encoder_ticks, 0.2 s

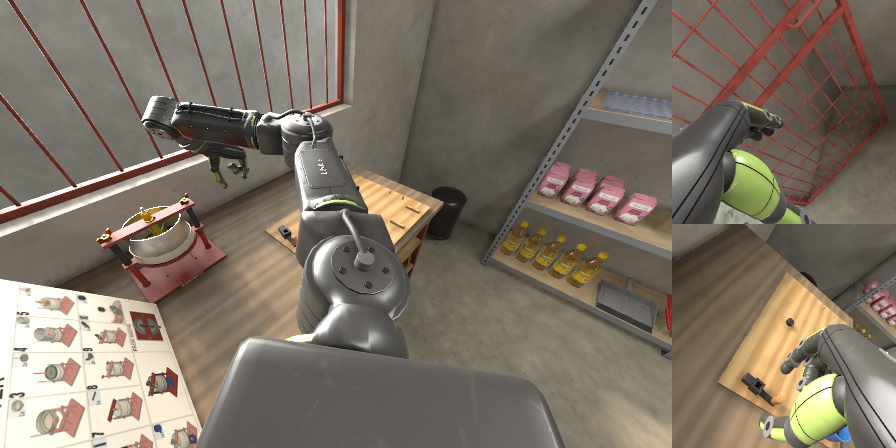R joints 102 73 -97 73 59 -113 115, 403 -632 271, 1 0 -100, -54 -84 0, 29, tips 16 16 124, 15 78 126, 7 43 74, -10 40 66, -22 39 59. L joints 83 77 -38 125 83 -106 51, 375 343 415, 1 0 -100, -98 -17 -1, 96, tips 15 12 123, 21 -106 124, 4 -106 125, -13 -107 122, -28 -104 102. Torso joints 464. Base. Head -81 42. Camera 35 -84 640, 11 -73 -67, -99 -15 0
3205,2874,940,2881,2716,767,3353,29,16,16,124,15,78,126,7,43,74,-10,40,66,-22,39,59,2997,2919,1610,3471,2989,839,2627,96,15,12,123,21,-106,124,4,-106,125,-13,-107,122,-28,-104,102,464,0,0,2048,1121,2525

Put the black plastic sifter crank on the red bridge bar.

3205,2875,940,2881,2716,767,3353,29,16,16,124,15,78,125,7,43,74,-10,40,66,-21,39,59,2998,2919,1610,3472,2989,838,2628,96,15,12,123,21,-106,124,4,-106,125,-13,-107,122,-28,-104,102,464,8,8,1982,1123,2525
